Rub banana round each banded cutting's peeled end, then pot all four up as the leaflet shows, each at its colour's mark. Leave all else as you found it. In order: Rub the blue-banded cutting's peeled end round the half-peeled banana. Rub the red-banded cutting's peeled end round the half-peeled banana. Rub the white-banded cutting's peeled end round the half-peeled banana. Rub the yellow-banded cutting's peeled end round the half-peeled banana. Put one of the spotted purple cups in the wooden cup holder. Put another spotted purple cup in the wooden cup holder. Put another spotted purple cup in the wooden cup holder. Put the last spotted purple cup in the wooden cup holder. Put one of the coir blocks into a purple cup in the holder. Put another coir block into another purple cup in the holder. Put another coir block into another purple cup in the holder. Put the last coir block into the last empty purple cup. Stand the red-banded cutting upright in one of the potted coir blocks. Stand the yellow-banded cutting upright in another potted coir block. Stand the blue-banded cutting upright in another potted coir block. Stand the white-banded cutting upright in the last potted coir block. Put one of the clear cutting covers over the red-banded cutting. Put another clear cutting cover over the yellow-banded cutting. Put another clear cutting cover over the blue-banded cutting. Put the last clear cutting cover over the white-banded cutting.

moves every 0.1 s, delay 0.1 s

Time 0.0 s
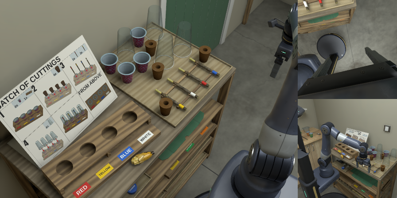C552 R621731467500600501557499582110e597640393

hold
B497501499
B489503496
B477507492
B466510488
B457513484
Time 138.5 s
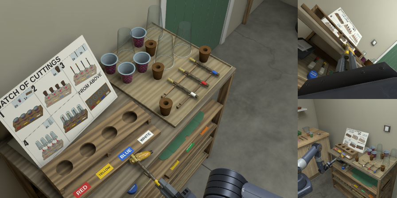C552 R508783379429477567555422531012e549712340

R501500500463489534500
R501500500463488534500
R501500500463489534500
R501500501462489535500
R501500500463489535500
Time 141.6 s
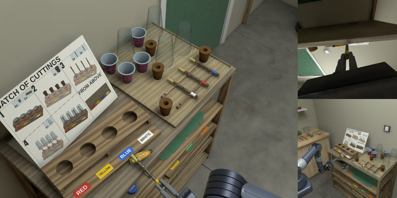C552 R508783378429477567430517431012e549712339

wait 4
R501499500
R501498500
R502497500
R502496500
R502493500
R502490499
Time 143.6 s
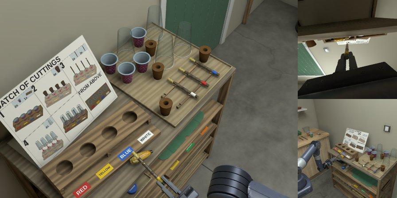C552 R508773377430480569428520434012e551698335

R502476505526509470500
R504480512531509466500
R506484517532509465500
R508490521533509464500
R508495523533508465500
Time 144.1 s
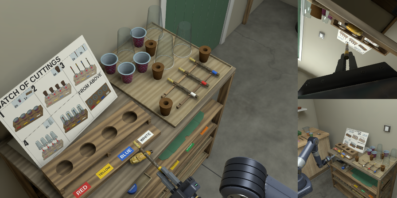C552 R510762382433484572450582472012e557688338

R509499525534508465500
R509500525533508465500
R509500525534507464500
R509499525534507464500
R510499525534507464500
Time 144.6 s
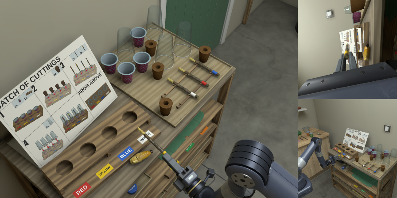C552 R514762396432483572514593535012e562689351

R510499525533506465500
R511499526534506464500
R511498526534506465500
R511498525534505465500
R511498525534505465500
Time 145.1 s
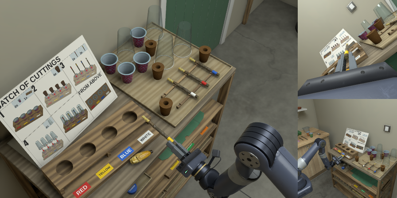C552 R519762410430483569564528572012e571688362

R511497526535505465500
R511497526535504465500
R511497525534504465500
R510495525535504465500
R510495525535503465500
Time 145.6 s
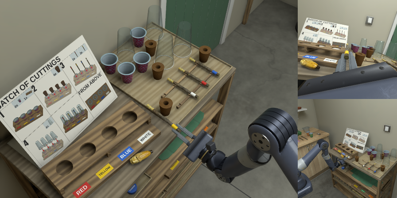C552 R524761424426487566559440555012e582686371

R510496525535503465500
R510495524535503466500
R510494524535502466500
R509495524535502466500
R509496524535501466500
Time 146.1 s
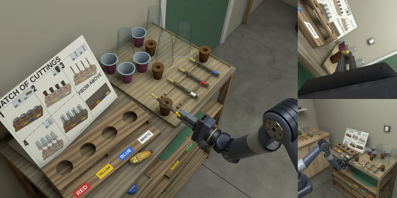C552 R529759438423494563504400496012e592683375

R509496523536501466500
R508495523536501467500
R507497522536501466500
R507501522536500466500
R506506520536500466500
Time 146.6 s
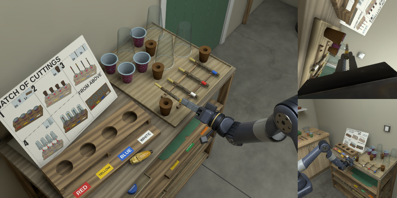C552 R533757451423501564448441438012e597682378

R504513517534500468500
R501527511525500477500
R499538506515499487500
R498535502507500494500
R499524500
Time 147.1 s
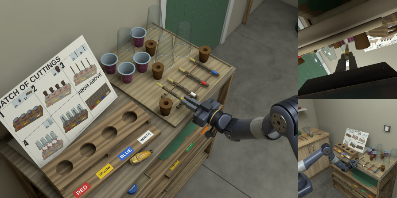C552 R534771458424505565435499424012e596695384

R499515498
R500510499500500500515
hold
R501501499
hold
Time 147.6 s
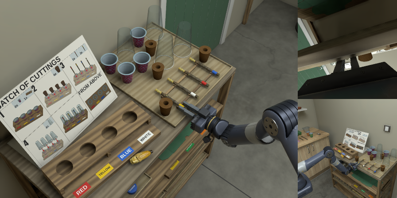C552 R533777458424505565435501424027e595699385

hold
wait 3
R500499498
hold
hold
hold
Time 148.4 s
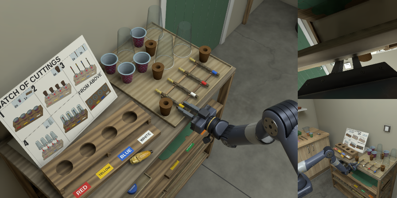C552 R533777458424505565435501424027e595699385

R506488495
R511477491
R512467491
R509461493
R506458499497502501500
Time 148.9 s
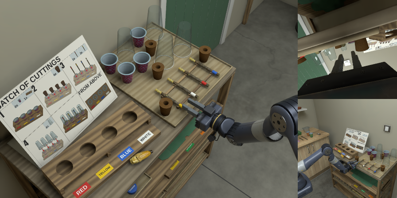C552 R537765454424505565435501424027e598686381

R504461507492504502540
R504474517484509503540
R507488525477514505540
R508502527472517508540
R510510526469520510540
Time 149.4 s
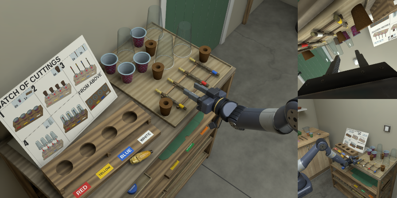C552 R540754464437523574423472443059e601674374

R510512520468522511533
R510513514469523511500
R509512509470523512500
R507511503470523513500
R506509497469526514500
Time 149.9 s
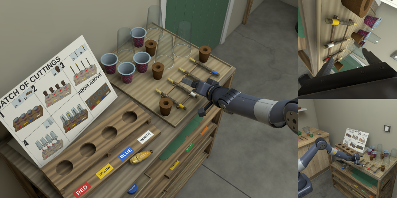C552 R545761472460555573423437505092e599673372

R504508491467528514500
R502505484467529513500
R499503476466530513500
R495498469467530512500
R493493464466530510500
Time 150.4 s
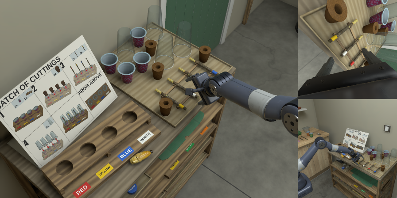C552 R544764462475585546463448577092e596673371

R491487457465530508500
R490483454466528505500
R490481459472523503500
R493483468479516501500
R497490482488508500500
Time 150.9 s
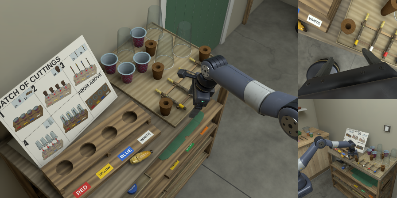C552 R539756441479598506509496600092e594672369

R500497494
R502500499499500500500
hold
R501499500
hold
B502499500
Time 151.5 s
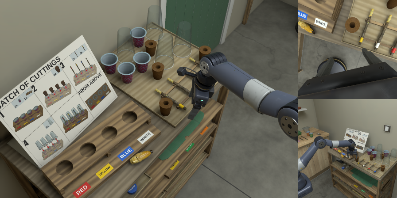C552 R539755439479598502511500599092e594673369

B510498500
B521496500
B531493500
B540490501
B549489501
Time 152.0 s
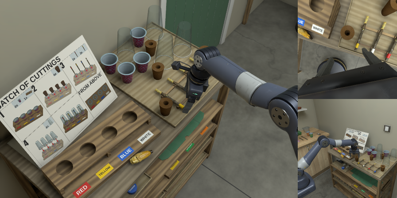C552 R532755450479598502511500599092e588673381

B556488500
B560486500
B564485501
B565485501
B565486501
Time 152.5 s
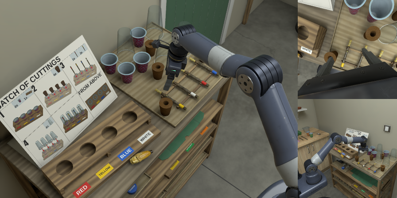C552 R514755479479598502511500599092e570673410

B561486501
B557487500
B552488500
B545490501
B536492501
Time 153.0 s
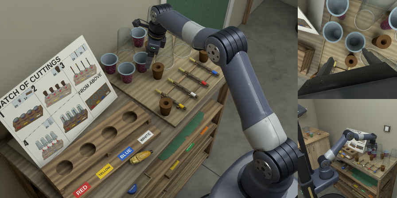C552 R498755505479598502510500599092e554673435

B527494500
B515496500
hold
hold
hold
